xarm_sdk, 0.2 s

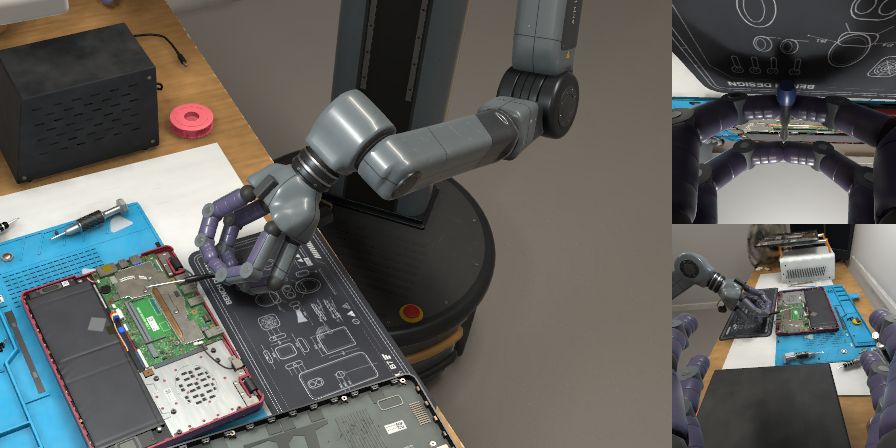R 501 -374 260, 61 73 -29, 75 -66 -9, 151, tips 22 -87 176, 22 87 176, -22 87 176, -22 -87 176. L 685 -43 44, 52 -49 -70, 68 73 0, 4, tips 22 12 155, 22 -11 155, -22 -7 154, -22 7 154. Camera 1526 309 1039, -70 -17 -70, -31 95 9
right.set_servo_cartesian([500.6, -374.3, 260.5, -162.5, -72.2, 31.7])
right.set_gripper_position(850)
right.move_thumb(22.1, -87.4, 176.0)
right.move_index(22.1, 87.2, 176.1)
right.move_middle(-22.1, 87.2, 176.1)
right.move_ring(-22.1, -87.2, 176.1)
left.set_servo_cartesian([685.4, -43.3, 43.8, -179.6, 45.3, 137.4])
left.set_gripper_position(21)
left.move_thumb(22.1, 12.3, 155.4)
left.move_index(22.1, -10.6, 155.0)
left.move_middle(-22.1, -7.3, 154.2)
left.move_ring(-22.1, 7.4, 154.3)

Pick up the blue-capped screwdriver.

right.set_servo_cartesian([500.5, -374.2, 260.7, -162.5, -72.2, 31.7])
left.set_servo_cartesian([685.5, -43.3, 44.9, -179.5, 45.2, 137.5])
left.set_gripper_position(0)
left.move_thumb(22.1, 0.6, 148.3)
left.move_index(22.1, 6.6, 144.7)
left.move_middle(-22.1, 7.0, 144.7)
left.move_ring(-22.1, -7.0, 144.7)
